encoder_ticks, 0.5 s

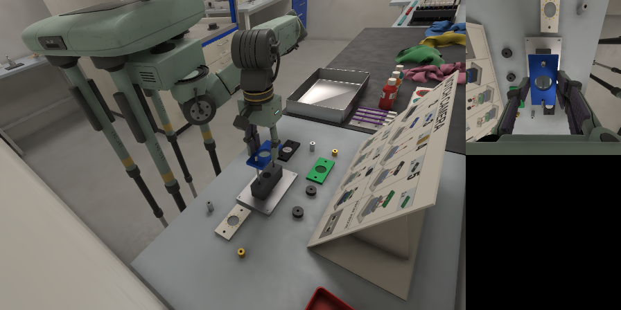R joints -51 111 61 128 55 98 13, 515 -116 148, 0 0 -100, -99 14 0, 47. Torso joints 611. Base. Camera 722 -529 532, -46 62 -64, 86 48 -16
1471,3317,2742,3507,2675,3157,2193,47,611,0,0,2048

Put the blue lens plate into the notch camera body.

1471,3273,2838,3577,2767,3090,2173,38,612,0,0,2048
